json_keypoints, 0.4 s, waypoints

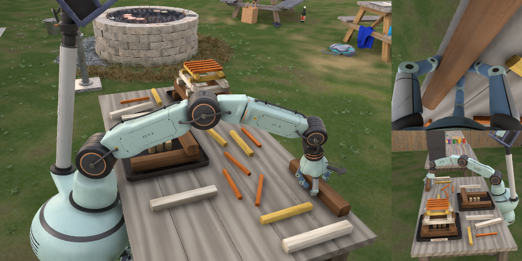R 598 -401 23, 26 -6 -96, -93 23 -27, 43, tips 0 -39 146, 16 19 143, -16 20 143. Base. Camera -246 -858 763, 49 70 -52, 82 -57 2
{"arm": {"points": [566.6, -393.9, 138.4, 628.0, -408.6, 31.5, 568.8, -394.0, 14.3], "thumb": [0.0, -38.7, 146.1], "index": [16.0, 19.4, 142.6], "middle": [-15.8, 19.5, 142.6]}, "base": [0.0, 0.0, 0.000]}

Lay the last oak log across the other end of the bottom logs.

{"arm": {"points": [562.0, -387.2, 150.3, 615.3, -398.4, 41.0, 572.8, -388.5, 28.7], "thumb": [0.0, -10.6, 137.0], "index": [3.1, 1.8, 133.6], "middle": [-2.7, 1.4, 133.6]}, "base": [-1.0, -0.3, 0.000]}
